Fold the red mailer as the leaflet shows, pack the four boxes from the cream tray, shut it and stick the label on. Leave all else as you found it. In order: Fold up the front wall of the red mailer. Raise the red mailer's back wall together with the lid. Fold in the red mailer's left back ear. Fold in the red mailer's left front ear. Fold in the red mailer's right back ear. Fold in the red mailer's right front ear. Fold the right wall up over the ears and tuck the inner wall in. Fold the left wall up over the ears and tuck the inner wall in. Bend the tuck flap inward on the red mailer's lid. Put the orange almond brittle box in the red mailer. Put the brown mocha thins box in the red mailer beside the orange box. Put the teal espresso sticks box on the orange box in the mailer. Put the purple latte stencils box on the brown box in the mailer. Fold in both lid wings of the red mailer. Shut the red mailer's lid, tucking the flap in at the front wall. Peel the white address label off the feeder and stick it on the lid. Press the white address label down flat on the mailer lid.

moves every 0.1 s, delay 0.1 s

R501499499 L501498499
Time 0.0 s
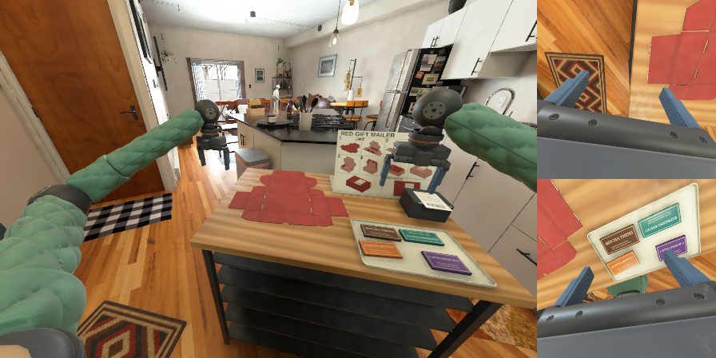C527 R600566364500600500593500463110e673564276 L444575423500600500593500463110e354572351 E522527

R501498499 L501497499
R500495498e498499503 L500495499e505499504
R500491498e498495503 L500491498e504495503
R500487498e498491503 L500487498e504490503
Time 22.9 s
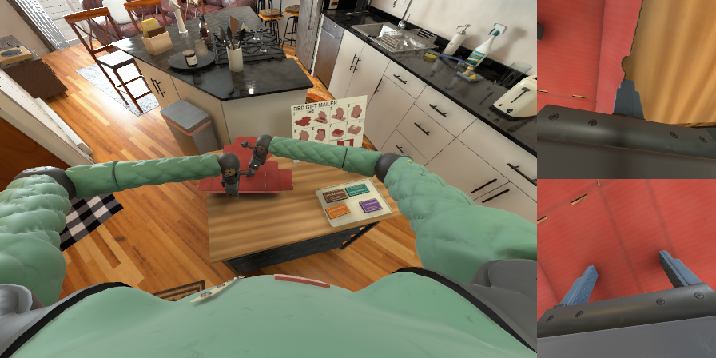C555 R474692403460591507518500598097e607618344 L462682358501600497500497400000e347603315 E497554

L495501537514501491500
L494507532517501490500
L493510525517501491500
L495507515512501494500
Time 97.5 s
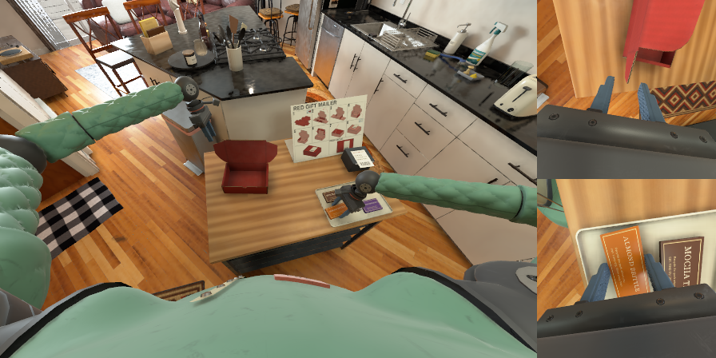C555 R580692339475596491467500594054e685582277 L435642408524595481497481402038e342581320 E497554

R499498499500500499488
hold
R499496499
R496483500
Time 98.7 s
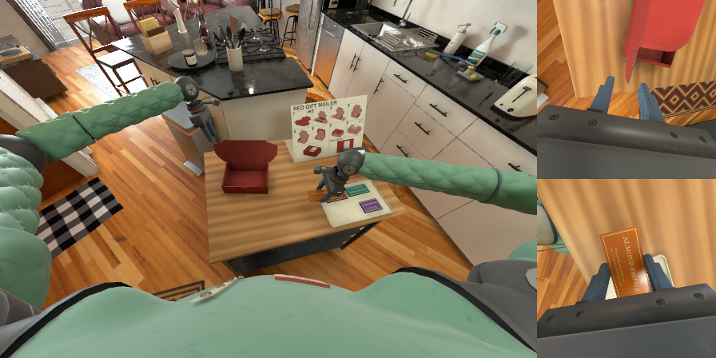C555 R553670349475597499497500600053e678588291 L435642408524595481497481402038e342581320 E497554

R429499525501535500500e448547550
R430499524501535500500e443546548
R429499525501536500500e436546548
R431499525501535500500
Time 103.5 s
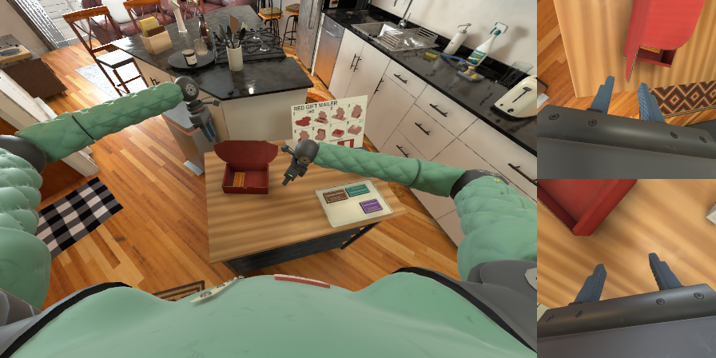C555 R527671370478597513548499588067e652609316 L436642407525595481497481402038e342580319 E497554

R571498485499467500500
R571498484500467500500
R570499484500467500500
R564503486500472500500
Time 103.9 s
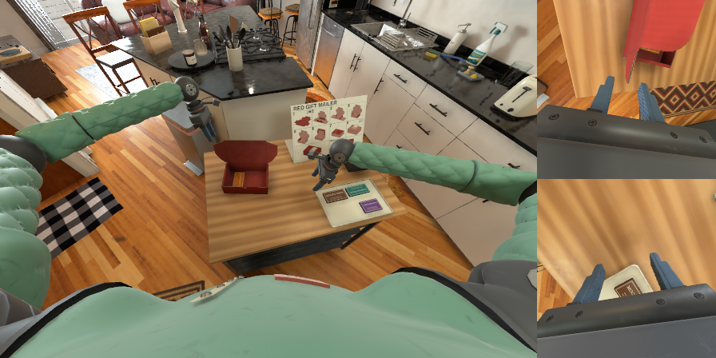C555 R559670363474597500497500600070e676589294 L435642408525595481497481402038e342581319 E497554

R557509488500478500500
R547518490500487499500
R536524492
R519517495
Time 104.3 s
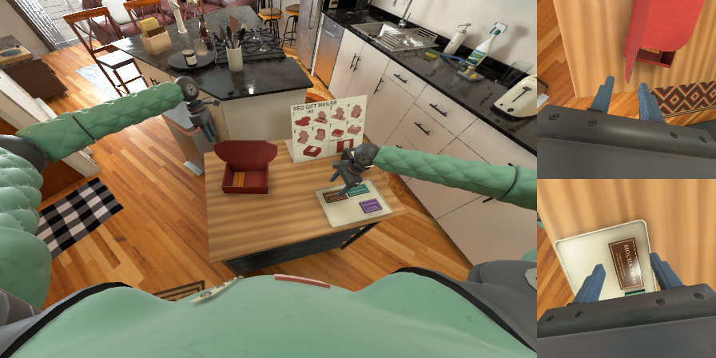C555 R578676360475597494476499597070e682582285 L435642408524595481497481402038e342581320 E497554

R507506498500500500500
hold
hold
hold
R499498499
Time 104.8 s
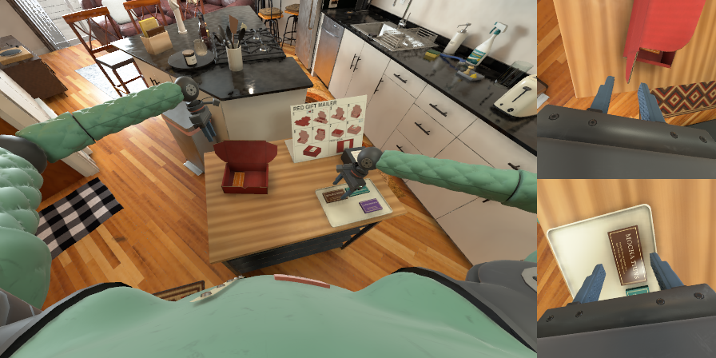C555 R582679359475597494476500597070e683582282 L435642408525595481497481402038e342581319 E497554

R498497499
hold
hold
hold
R499514499e494507510
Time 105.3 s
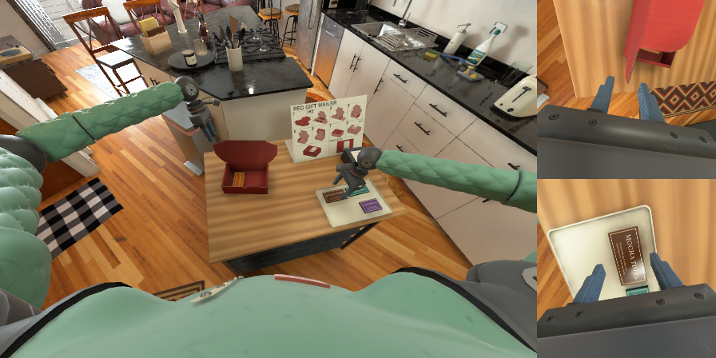C555 R581679359475597494476500597070e683582282 L435642408524595481497481402038e342581319 E497554

R499528500
R499527499
R499515499
R499510499500500500500
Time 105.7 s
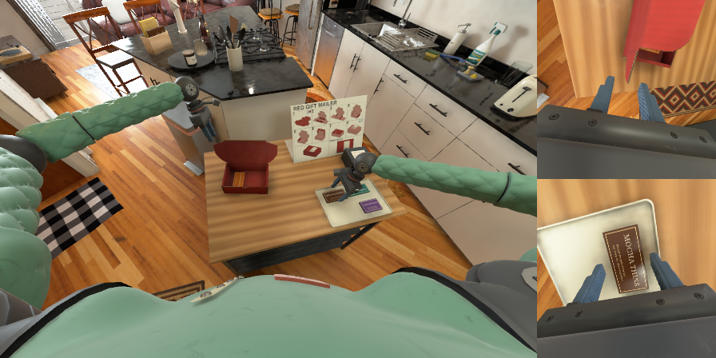C555 R581687360475597494476500597070e682585284 L435642408524595481497481402038e342581320 E497554

R499508499500500500488
R499505499
hold
hold
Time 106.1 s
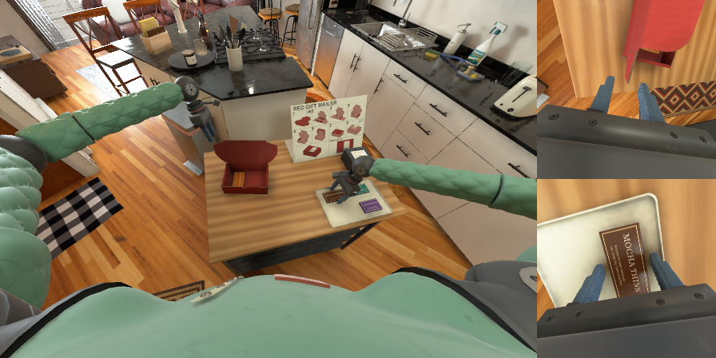C555 R581692359475597494476500597066e681587285 L435642408524595481497481402038e342581319 E497554

R499498499500500500487
hold
R499496499
R496484499
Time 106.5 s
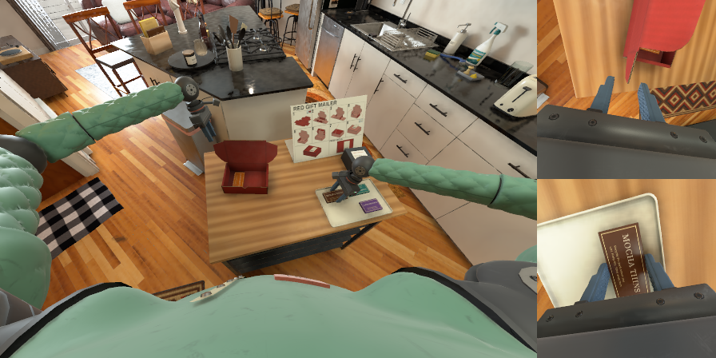C555 R581692359475597494476500597055e681587285 L435642408524595481497481402038e342581319 E497554

R492469501
R483457503
R473453505500502500500
R463462507500509500500
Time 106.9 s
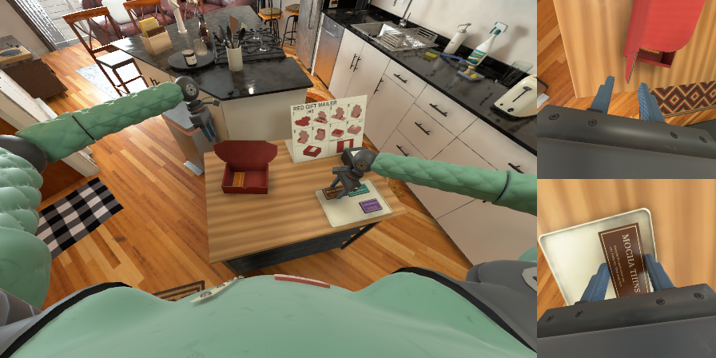C555 R578681360475597494476500597055e681584285 L435642408524595481497481402038e341581319 E497554

R455473509500516500500e483512529
R449487511500524500500e477520534
R446494513500530500500
R443498513500533500500
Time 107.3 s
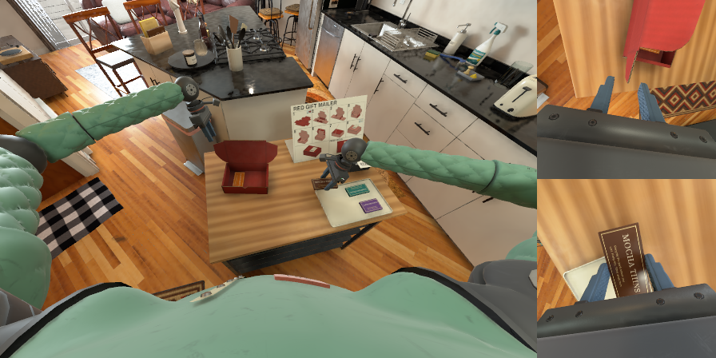C555 R561670364474597499497500600055e676587294 L435642408524595481497481402038e342581320 E497554

R442499512500534500500
R442499512500534500500
R443498513501534500500
R444498513501533500500e451535536
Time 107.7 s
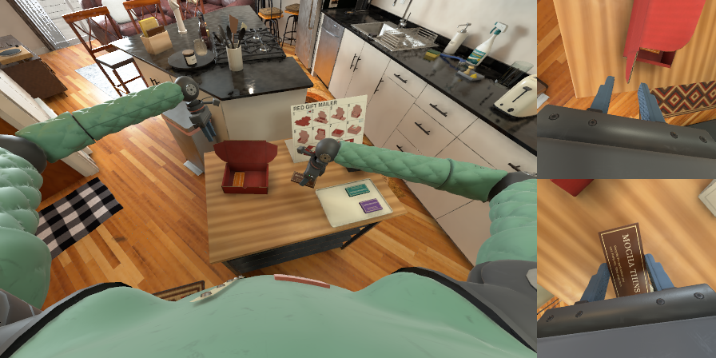C555 R537670370477597511544501590055e662601308 L436642408524595481497481402038e342580319 E497554

R444499512500534500500e446535535
R445499512500534500500e442535533
R445499511500534500500e437535530
R446499512501533500500e435533527
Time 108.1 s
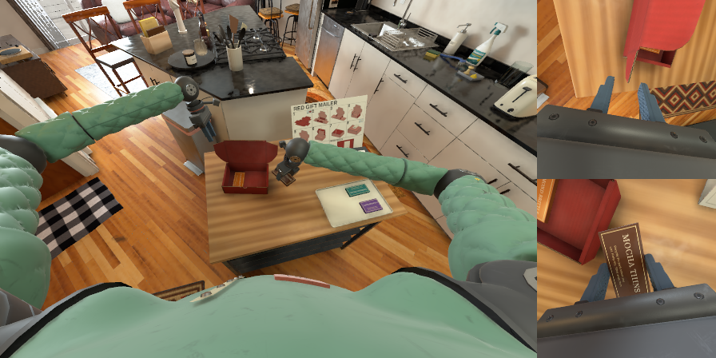C555 R512670376486597521584500554055e635619324 L436642408525595481497481402038e342580319 E497554

R446499511501533500500e432531524
R445499510501534500500e427529522
R451498510500531500500
R468498506500520500500
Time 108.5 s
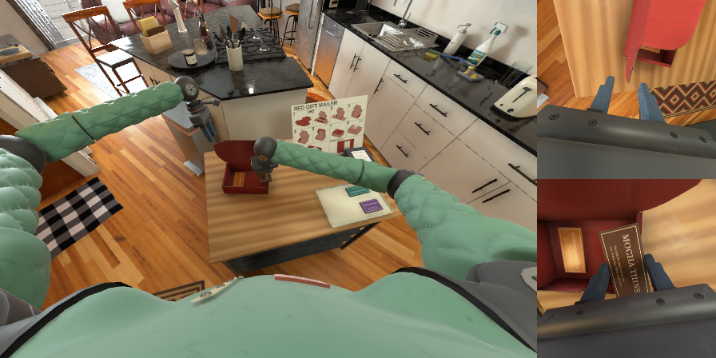C555 R492670380496597525599500515055e615629331 L436642407525595481497481402038e342580319 E497554

hold
hold
hold
hold
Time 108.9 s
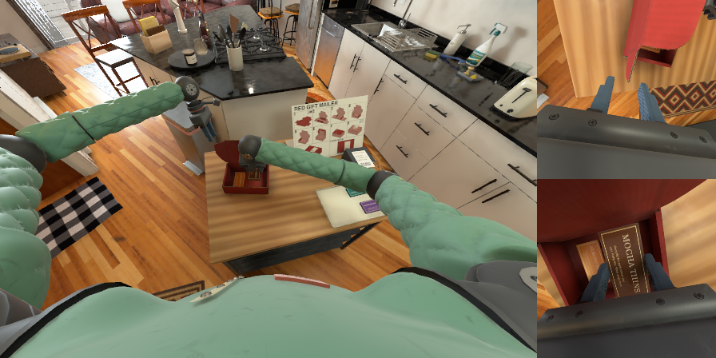C555 R484670382501597526600500497055e604632333 L437642407525595481497481402038e343580319 E497554

hold
hold
R502500499
hold
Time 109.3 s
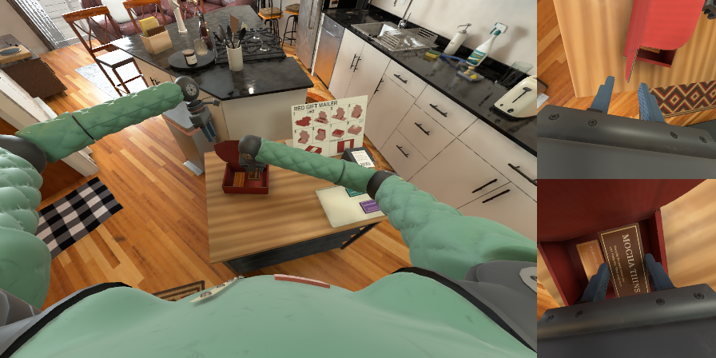C555 R484670382501597525600500497055e604632333 L436642407525595481497481402038e343580319 E497554

R502499499
hold
hold
R501517499
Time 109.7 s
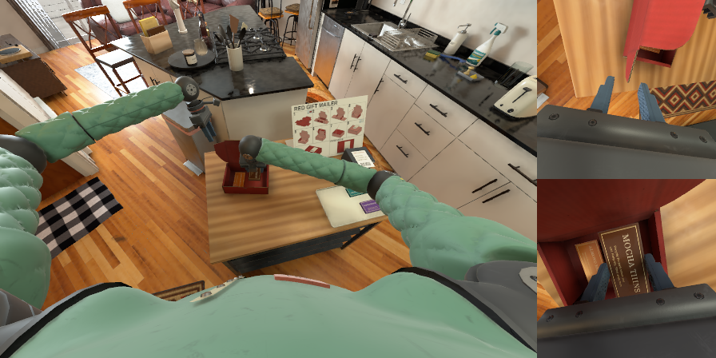C555 R484671382501597525600500497055e604632333 L436642407525595481497481402038e343580319 E497554

R501535499
R501545498e497514490
R501540499e496511492
R501529499e496508494
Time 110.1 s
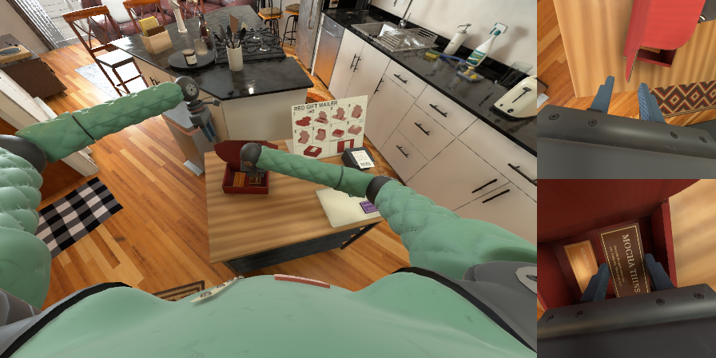C555 R484683382501597525600500497055e604636330 L436642407525595481497481402038e343580319 E497554

R501519499501500501510
R501508499
R501502499500500500514
hold
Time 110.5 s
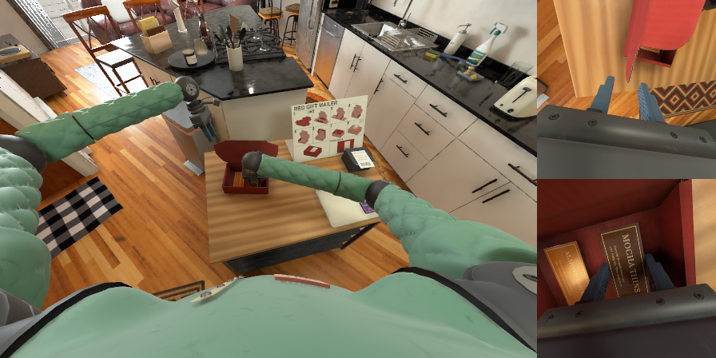C555 R484692382500597526600500497063e604639328 L436642407525595481497481402038e343580319 E497554

R501496500
R501481500
R501464499
R505453498500498500500e504484513
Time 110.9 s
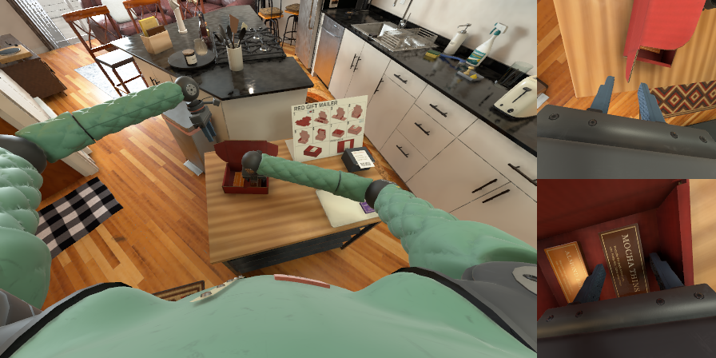C555 R484687382501597526600500497069e604637329 L436642407525595481497481402038e343580319 E497554

R513454498500495500500e513480512
R535467496500485500500e538476502
R556484494500475500500e562473488
R570495492500470500500e575468478
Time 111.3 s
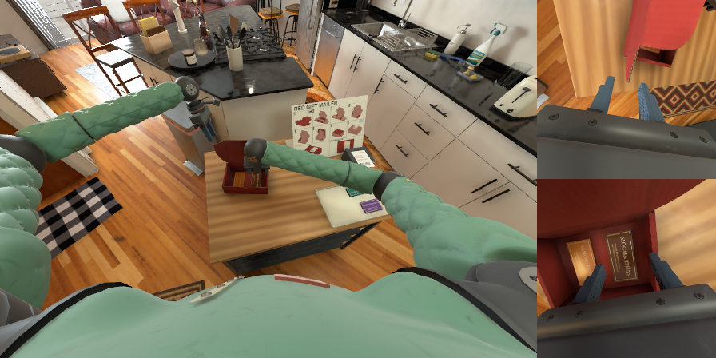C555 R491673382498597526600500507069e613630331 L436642407525595481497481402038e343580319 E497554

R574497491500467500497e576463472
R574498491500467500500e572461468
R575498491499466500500e569459464
R574499491499467500500e561458463
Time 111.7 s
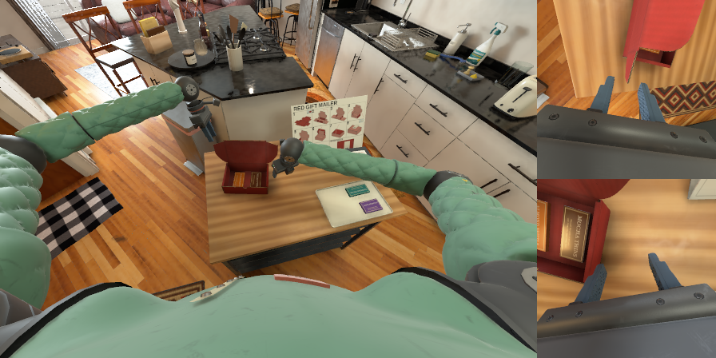C555 R519671379487596523586500550066e643616319 L436642407525595481497481402038e342581319 E497554

R574499491499467500500e555457462
R574498490500467500500
R573498490500467500500
R574498490500467500500
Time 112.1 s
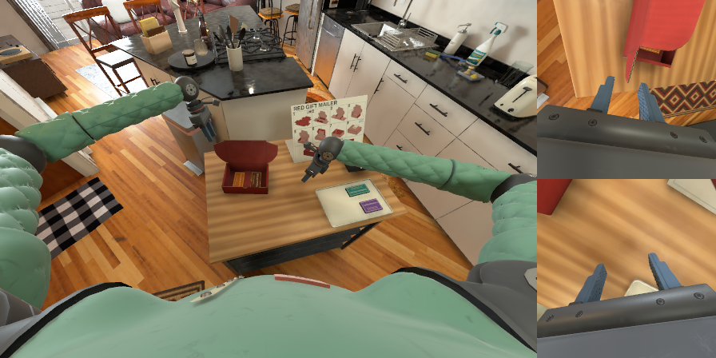C555 R550671375478597514553500585066e668597302 L436642408525595481497481402038e342580319 E497554

R573498490500467500497
R574498490500467500500
R572499490500468500500
R568503491500472500500
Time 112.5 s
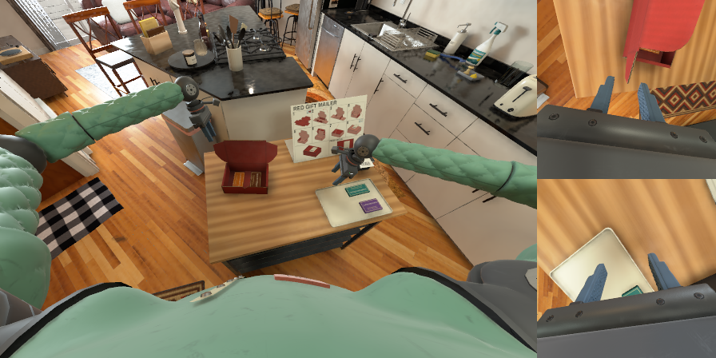C555 R584671371474597501503500600063e684579281 L435642408524595481497481402038e342581319 E497554

R559508492500478499500
R550517494500486499500e504494491
R537523495e501499497
R520517497
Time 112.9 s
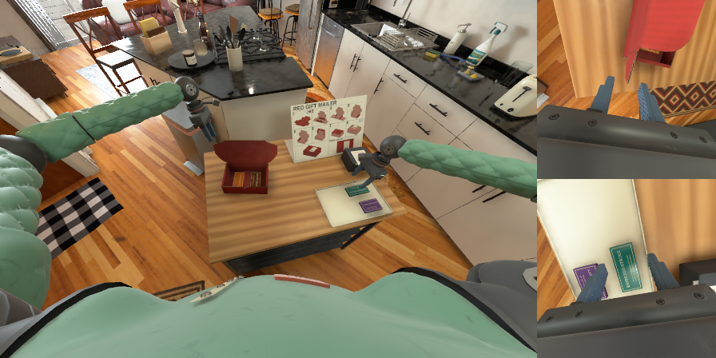C555 R606675369475597494477500597063e687574275 L435642408524595481497481402038e341581320 E497554

hold
hold
hold
hold
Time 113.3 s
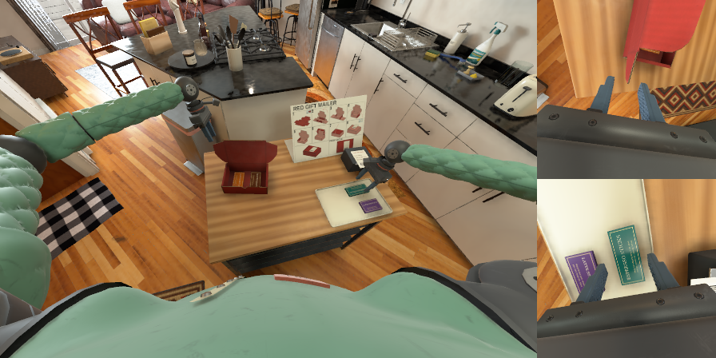C555 R611680368475597494476500597063e687574274 L435642408524595481497481402038e341581319 E497554

hold
R498498499
hold
hold
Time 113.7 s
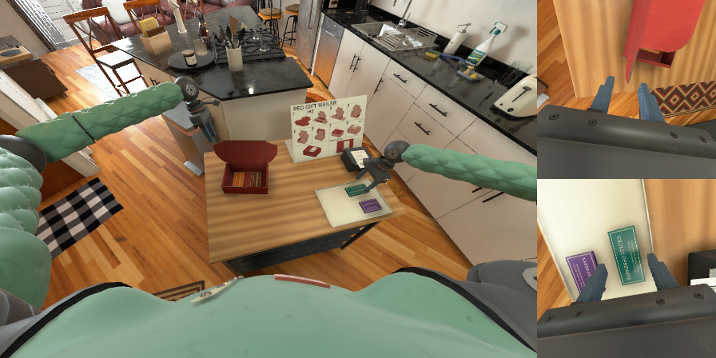C555 R611679368475597494476500597063e688574274 L435642408524595481497481402038e341581320 E497554

hold
R499512498
R498526498500499500500
R498526498
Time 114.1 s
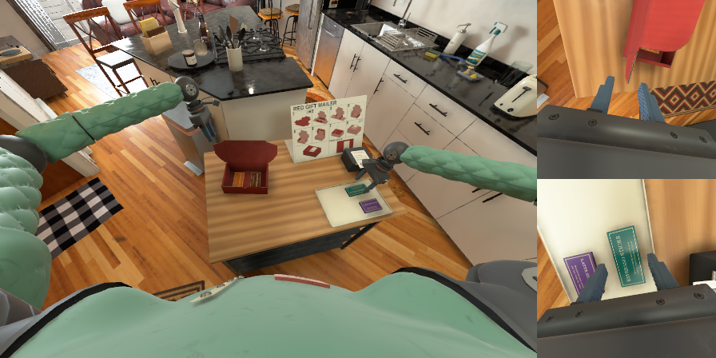C555 R611683368475597494476500597063e687575274 L435642408524595481497481402038e342581320 E497554

R499515499
R500510499
R499508498500500500488
R499505499
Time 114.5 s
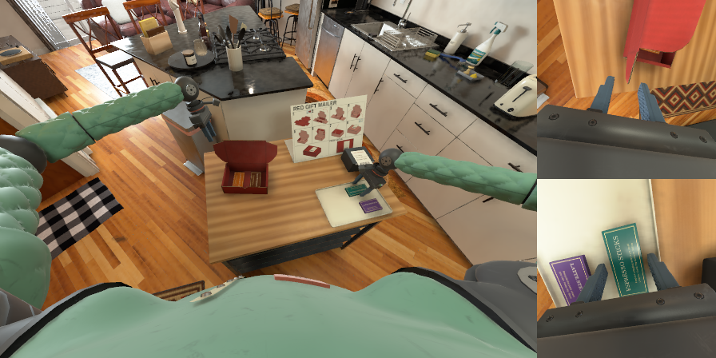C555 R611691368475597493475500597063e686579276 L435642408524595481497481402038e341581319 E497554

hold
hold
R499498499500500499487
hold
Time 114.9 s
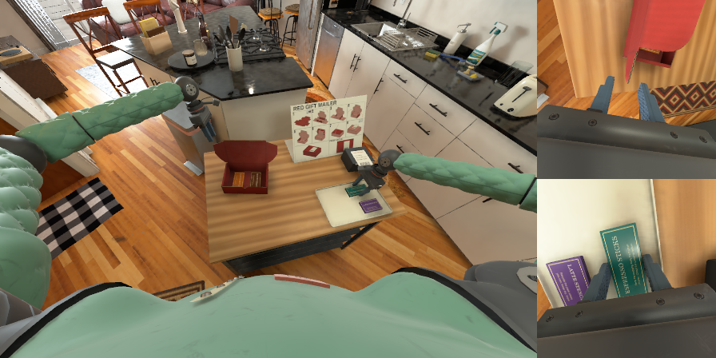C555 R611692368475597493475500597048e685580276 L435642408524595481497481402038e341581319 E497554

R498495499
R495482499
R491467500
R480455501501501500500
